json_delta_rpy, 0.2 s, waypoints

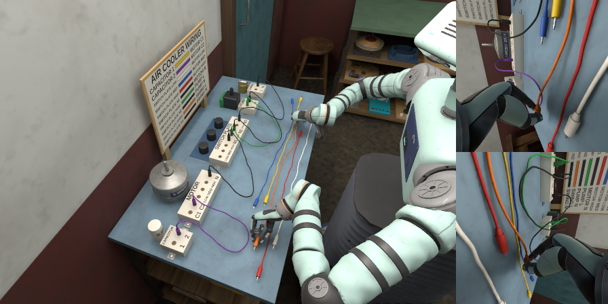R 437 -295 792, -1 -67 -74, 100 -1 -1, 0, tips 13 35 104, 13 54 106, 6 37 53. L 449 293 791, 1 67 -74, -100 3 1, 1, tips 13 -31 104, 13 -50 106, 6 -38 53. Base. Camera 390 660 1581, 25 -63 -74, -93 -36 -2

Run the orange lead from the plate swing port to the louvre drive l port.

{"right": {"position": {"x": 0.1, "y": 6.3, "z": 16.3}, "rotation": {"roll": 7.5, "pitch": 0.8, "yaw": 1.1}, "grip": 0.01, "thumb": {"thumb_x": 1.1, "thumb_y": 12.0, "thumb_z": -4.6}, "index": {"index_x": 2.2, "index_y": -15.9, "index_z": -5.0}, "middle": {"middle_x": 0.0, "middle_y": 0.1, "middle_z": 0.0}}, "left": {"position": {"x": -0.3, "y": -6.6, "z": 16.3}, "rotation": {"roll": -7.8, "pitch": 1.2, "yaw": -1.1}, "grip": 0.00, "thumb": {"thumb_x": 0.0, "thumb_y": -7.0, "thumb_z": -2.0}, "index": {"index_x": 0.6, "index_y": 8.7, "index_z": -2.1}, "middle": {"middle_x": 0.0, "middle_y": 0.0, "middle_z": 1.0}}, "base": {"forward": -0.1, "left": -0.2, "turn_left": 0.0}}
